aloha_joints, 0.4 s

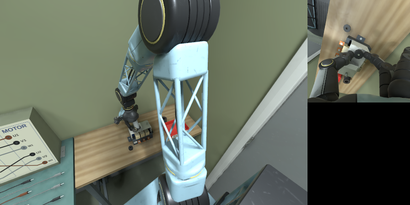R joints 23 14 19 132 -8 33 -11, 520 -45 970, 2 0 -100, 98 22 2, 27, tips 0 -26 176, 30 124 157, 0 24 178, -30 119 162. Torso joints 488. Camera 8 153 1647, 61 -44 -66, -59 -81 0
[0.401, 0.251, 0.332, 2.303, -0.140, 0.584, -0.185, 0.18, 0.000, -0.026, 0.176, 0.030, 0.124, 0.157, 0.000, 0.024, 0.178, -0.030, 0.119, 0.162, 0.488]

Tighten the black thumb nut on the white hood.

[0.346, 0.247, 0.274, 2.303, -0.123, 0.582, 0.052, 0.05, 0.000, 0.006, 0.160, 0.030, 0.116, 0.165, 0.000, -0.024, 0.150, -0.030, 0.115, 0.165, 0.488]
